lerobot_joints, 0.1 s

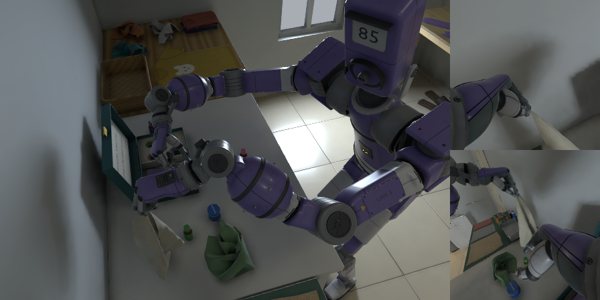R joints 93 52 -45 71 117 -76 -1, 576 -220 212, -34 66 -67, 89 46 0, 22, tips 15 21 125, 15 73 126, 7 43 74, -10 40 66. L joints 107 2 -44 69 19 -69 33, 737 -49 324, 45 -10 -89, -86 20 -47, 0, tips 12 -44 125, 20 -50 126, 6 -45 63, -10 -43 56. Torso joints 370. Base. Camera 767 440 971, -32 -62 -72, -86 50 -5
{"right_j1.pos": 92.7, "right_j2.pos": 51.7, "right_j3.pos": -45.1, "right_j4.pos": 70.7, "right_j5.pos": 116.9, "right_j6.pos": -75.9, "right_j7.pos": -1.3, "right_grip.pos": 23, "right_thumb_x.pos": 15.0, "right_thumb_y.pos": 21.3, "right_thumb_z.pos": 124.6, "right_index_x.pos": 15.3, "right_index_y.pos": 72.6, "right_index_z.pos": 125.6, "right_middle_x.pos": 6.5, "right_middle_y.pos": 43.4, "right_middle_z.pos": 74.0, "right_ring_x.pos": -9.9, "right_ring_y.pos": 39.8, "right_ring_z.pos": 65.8, "left_j1.pos": 107.3, "left_j2.pos": 1.7, "left_j3.pos": -44.2, "left_j4.pos": 68.7, "left_j5.pos": 19.3, "left_j6.pos": -69.3, "left_j7.pos": 32.7, "left_grip.pos": 0, "left_thumb_x.pos": 12.1, "left_thumb_y.pos": -43.6, "left_thumb_z.pos": 124.9, "left_index_x.pos": 19.9, "left_index_y.pos": -50.3, "left_index_z.pos": 125.5, "left_middle_x.pos": 6.1, "left_middle_y.pos": -44.8, "left_middle_z.pos": 62.8, "left_ring_x.pos": -9.9, "left_ring_y.pos": -42.8, "left_ring_z.pos": 55.6, "t1.pos": 370.4, "forward.pos": 0.0, "left.pos": 0.0, "turn_left.pos": 0.0}

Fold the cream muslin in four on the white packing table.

{"right_j1.pos": 92.8, "right_j2.pos": 51.6, "right_j3.pos": -45.2, "right_j4.pos": 70.6, "right_j5.pos": 116.8, "right_j6.pos": -75.9, "right_j7.pos": -1.3, "right_grip.pos": 23, "right_thumb_x.pos": 14.9, "right_thumb_y.pos": 21.5, "right_thumb_z.pos": 124.6, "right_index_x.pos": 15.0, "right_index_y.pos": 72.9, "right_index_z.pos": 125.9, "right_middle_x.pos": 6.5, "right_middle_y.pos": 43.5, "right_middle_z.pos": 73.7, "right_ring_x.pos": -9.9, "right_ring_y.pos": 39.8, "right_ring_z.pos": 65.9, "left_j1.pos": 110.5, "left_j2.pos": 1.3, "left_j3.pos": -43.8, "left_j4.pos": 68.0, "left_j5.pos": 20.0, "left_j6.pos": -70.7, "left_j7.pos": 31.8, "left_grip.pos": 0, "left_thumb_x.pos": 16.7, "left_thumb_y.pos": -58.1, "left_thumb_z.pos": 119.9, "left_index_x.pos": 19.1, "left_index_y.pos": -36.2, "left_index_z.pos": 119.8, "left_middle_x.pos": 6.1, "left_middle_y.pos": -44.4, "left_middle_z.pos": 62.9, "left_ring_x.pos": -9.9, "left_ring_y.pos": -42.8, "left_ring_z.pos": 55.5, "t1.pos": 370.1, "forward.pos": 0.0, "left.pos": 0.0, "turn_left.pos": 0.0}
